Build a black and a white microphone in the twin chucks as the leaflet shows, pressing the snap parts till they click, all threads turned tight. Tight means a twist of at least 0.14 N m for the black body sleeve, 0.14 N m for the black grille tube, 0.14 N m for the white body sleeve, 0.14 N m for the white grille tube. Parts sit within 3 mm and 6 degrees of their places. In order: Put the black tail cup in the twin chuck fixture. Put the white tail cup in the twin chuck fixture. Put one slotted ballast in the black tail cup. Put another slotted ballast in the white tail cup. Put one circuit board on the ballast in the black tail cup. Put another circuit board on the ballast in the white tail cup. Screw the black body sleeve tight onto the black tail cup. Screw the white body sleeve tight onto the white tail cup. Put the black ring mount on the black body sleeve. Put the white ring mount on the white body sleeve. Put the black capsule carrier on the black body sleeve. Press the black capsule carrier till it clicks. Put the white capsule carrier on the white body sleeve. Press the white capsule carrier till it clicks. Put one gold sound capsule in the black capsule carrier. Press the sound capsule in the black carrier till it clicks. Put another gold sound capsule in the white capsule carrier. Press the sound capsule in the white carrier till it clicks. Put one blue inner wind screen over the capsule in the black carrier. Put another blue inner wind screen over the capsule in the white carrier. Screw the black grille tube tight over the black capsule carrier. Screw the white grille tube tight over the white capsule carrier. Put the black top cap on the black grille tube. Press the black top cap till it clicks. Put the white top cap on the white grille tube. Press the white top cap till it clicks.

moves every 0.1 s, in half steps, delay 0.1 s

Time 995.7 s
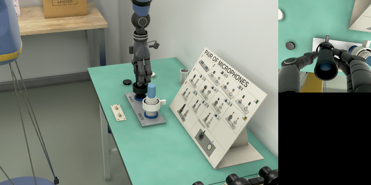C529 R501665587500600500552500414043t500466676i515532678m485533678e511512503

R498496502502404500500e496476513
R496496499502404500500
R496496499500422500500
R498496502500462500500
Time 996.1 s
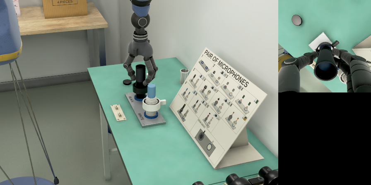C529 R501665587500600500594500466043t500466676i515532678m485533678e510506506

R498498502500490500500
hold
hold
Rt500505500i500495500m500494500
Re502514488
